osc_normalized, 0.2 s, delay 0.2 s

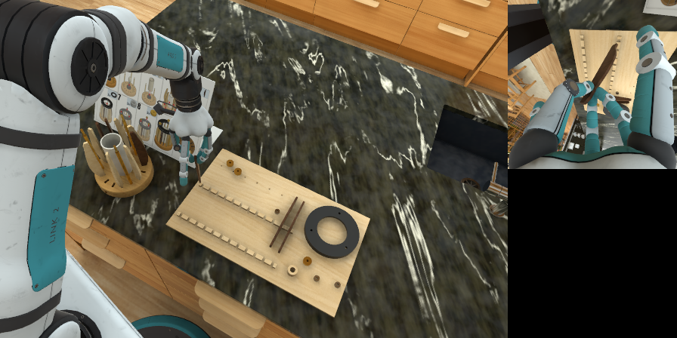R 522 203 223, -18 -25 -95, 76 -65 2, 5, tips 0 -10 147, 94 -30 143, 7 8 147, -7 8 147, -94 -30 143. Base. Camera 205 -214 954, 45 32 -83, 66 -75 7

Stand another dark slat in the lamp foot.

[-0.042, 0.148, -0.004, -0.051, 0.091, -0.505, 1.00, 0.000, 0.000, 0.000, 0.000, 0.000, 0.000, 0.000, 0.000, 0.000, 0.000, 0.000, 0.000, 0.000, 0.000, 0.000, 0.000, 0.000, 0.000]
